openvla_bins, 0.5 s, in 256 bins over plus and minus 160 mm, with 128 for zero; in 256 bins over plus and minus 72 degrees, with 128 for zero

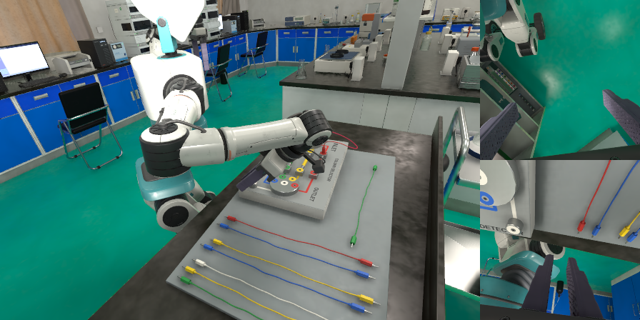R 12 63 713, -55 51 66, -42 51 -75, 21. L -186 -465 1263, 8 85 52, -41 -45 79, 128. Base. Camera 558, -8 -85 -52

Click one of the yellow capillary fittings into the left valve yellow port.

79 182 75 128 130 130 41 128 128 128 128 128 128 255 128 128 128
